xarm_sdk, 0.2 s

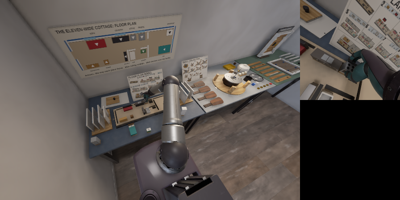R 689 -89 62, -12 14 -98, 99 1 -12, 25, tips 15 27 124, 24 67 125, 6 67 125, -10 42 56, -22 42 51. Base. Camera 14 125 943, 58 -22 -78, -36 -93 0
arm.set_servo_cartesian([688.7, -88.7, 62.1, -172.8, -7.9, 89.4])
arm.set_gripper_position(219)
arm.move_thumb(15.1, 27.3, 124.0)
arm.move_index(24.4, 66.8, 125.3)
arm.move_middle(6.2, 67.3, 125.0)
arm.move_ring(-10.4, 42.2, 56.0)
arm.move_little(-22.1, 42.3, 50.9)
base.move(0.0, 0.0, 0.0)

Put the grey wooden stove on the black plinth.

arm.set_servo_cartesian([690.9, -91.0, 58.8, -173.4, -7.4, 89.2])
arm.set_gripper_position(90)
arm.move_thumb(19.2, 61.6, 110.1)
arm.move_index(21.7, 49.0, 119.4)
arm.move_middle(5.1, 51.3, 118.4)
arm.move_ring(-10.6, 42.4, 55.8)
arm.move_little(-21.6, 41.9, 51.1)
base.move(-0.1, 0.0, 0.0)
